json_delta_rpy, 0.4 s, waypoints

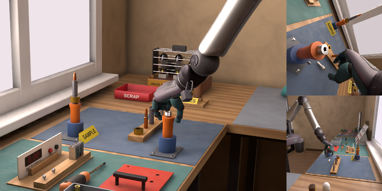R 576 129 65, 20 -41 -89, 90 43 0, 23, tips 15 20 125, 15 73 125, 6 44 74, -10 40 66, -21 39 60. Camera -308 1147 471, 68 -69 -25, -71 -70 2

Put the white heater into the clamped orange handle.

{"arm": {"position": {"x": -0.2, "y": -0.5, "z": -31.2}, "grip": 0.15, "thumb": {"thumb_x": 0.0, "thumb_y": 7.0, "thumb_z": 0.0}, "index": {"index_x": 0.0, "index_y": -5.2, "index_z": 0.6}, "middle": {"middle_x": 0.0, "middle_y": 0.0, "middle_z": 0.1}, "ring": {"ring_x": -0.1, "ring_y": 0.0, "ring_z": -0.7}, "little": {"little_x": 0.4, "little_y": 0.1, "little_z": 0.3}}}
